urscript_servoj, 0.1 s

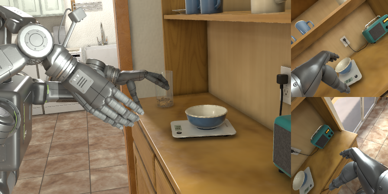R joints 63 112 -16 124 -74 70 -62, 390 -378 252, 58 62 -53, 45 -78 -43, 96, tips 15 -12 123, 21 106 124, 4 106 125, -13 107 122, -28 104 102. L joints 86 19 -61 121 19 -96 63, 529 -14 153, 56 -13 -82, -80 18 -57, 96, tips 15 12 123, 21 -106 124, 4 -106 125, -12 -107 122, -28 -104 102. Torso joints 188. Camera 320 -1119 438, 16 96 -24, 98 -18 -7
servoj([1.0923, 1.9629, -0.2792, 2.1643, -1.2976, 1.2216, -1.0900]) # right
rq_move(0) # right
set_thumb([0.015, -0.012, 0.123]) # right
set_index([0.021, 0.106, 0.124]) # right
set_middle([0.004, 0.106, 0.125]) # right
set_ring([-0.013, 0.107, 0.122]) # right
set_little([-0.028, 0.104, 0.102]) # right
servoj([1.5017, 0.3333, -1.0654, 2.1177, 0.3372, -1.6675, 1.1047]) # left
rq_move(0) # left
set_thumb([0.015, 0.012, 0.123]) # left
set_index([0.021, -0.106, 0.124]) # left
set_middle([0.004, -0.106, 0.125]) # left
set_ring([-0.012, -0.107, 0.122]) # left
set_little([-0.028, -0.104, 0.102]) # left
set_torso([0.188])

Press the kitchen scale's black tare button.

halt
